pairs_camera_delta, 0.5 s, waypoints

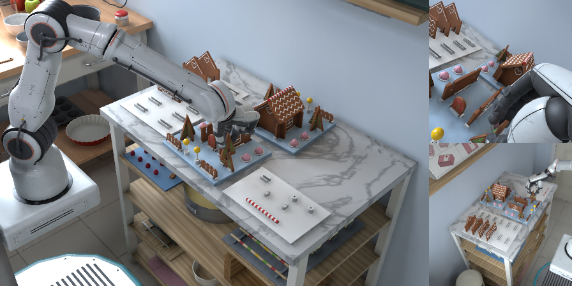R 35 -13 1509, -7 68 73, 54 -59 60, 15, tips 22 46 176, 32 79 176, 9 86 178, -15 61 79, -31 60 72. Base. Camera 1031, 1 -79 -61

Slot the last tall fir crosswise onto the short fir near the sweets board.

position x=+1 y=+10 z=+8 rotation rx=+0.0 ry=+0.0 rz=+0.0 grip=-15 thumb thumb_x=-2 thumb_y=+9 thumb_z=-2 middle middle_x=+0 middle_y=-9 middle_z=-4 ring ring_x=+0 ring_y=+1 ring_z=+0 little little_x=+1 little_y=+0 little_z=+0
